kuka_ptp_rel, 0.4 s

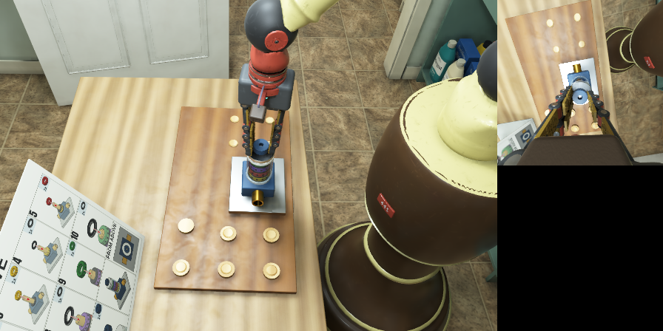R joints 16 -1 32 103 0 46 108, 489 -130 170, 0 0 -100, -83 56 0, 31. Torso joints 263. Camera 777 374 864, -28 -53 -80, -91 42 4

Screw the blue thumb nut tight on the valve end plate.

PTP_REL {A1 -0.10, A2 -0.08, A3 -0.19, A4 -0.08, A5 -0.05, A6 0.37, A7 0.05}
GRIP(84.0)
